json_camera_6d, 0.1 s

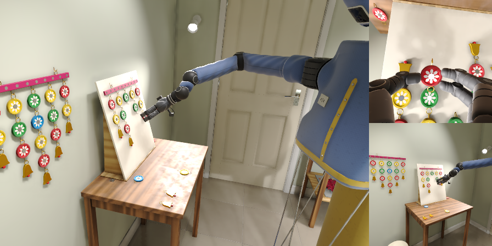R -229 -38 1396, -82 48 31, -18 29 -94, 40, tips 0 -31 159, 15 31 160, -15 30 160. Base. Camera 720, 6 -94 -35
{"arm": {"position": [-0.229, -0.038, 1.396], "rotation": [0.540, 0.827, 0.155, -0.180, 0.294, -0.939], "gripper": 0.040, "thumb": [0.000, -0.031, 0.159], "index": [0.015, 0.031, 0.160], "middle": [-0.015, 0.030, 0.160]}, "base": [0.000, 0.000, 0.000]}

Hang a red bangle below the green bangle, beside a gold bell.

{"arm": {"position": [-0.232, -0.038, 1.396], "rotation": [0.534, 0.831, 0.156, -0.179, 0.291, -0.940], "gripper": 0.025, "thumb": [0.000, -0.021, 0.154], "index": [0.015, 0.020, 0.156], "middle": [-0.015, 0.021, 0.157]}, "base": [0.000, 0.000, 0.000]}
